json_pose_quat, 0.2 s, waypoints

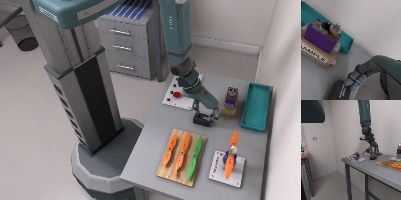R 543 124 49, -9 0 -100, 98 19 -9, 34, tips 15 21 124, 24 69 125, 6 70 125. Base. Camera 869 -433 844, -49 45 -75, 72 69 -6
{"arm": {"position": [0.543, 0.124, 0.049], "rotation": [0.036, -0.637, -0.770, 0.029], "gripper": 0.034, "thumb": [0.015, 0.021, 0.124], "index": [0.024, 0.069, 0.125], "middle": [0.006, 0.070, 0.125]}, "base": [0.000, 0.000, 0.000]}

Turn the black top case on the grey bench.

{"arm": {"position": [0.544, 0.120, 0.054], "rotation": [0.110, -0.709, -0.696, 0.030], "gripper": 0.022, "thumb": [0.015, 0.030, 0.124], "index": [0.024, 0.064, 0.125], "middle": [0.006, 0.065, 0.125]}}
